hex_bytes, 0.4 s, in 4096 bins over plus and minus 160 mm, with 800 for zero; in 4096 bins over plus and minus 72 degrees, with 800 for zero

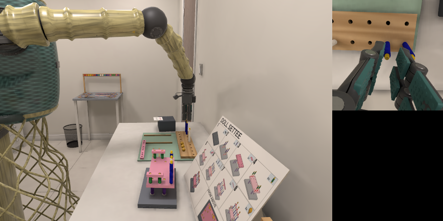R 128 361 1259, 0 100 0, 23 0 97, 20. Base. Camera 493, 0 25 97, 100 0 0

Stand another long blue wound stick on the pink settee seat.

7F6800922800800800D24800800800
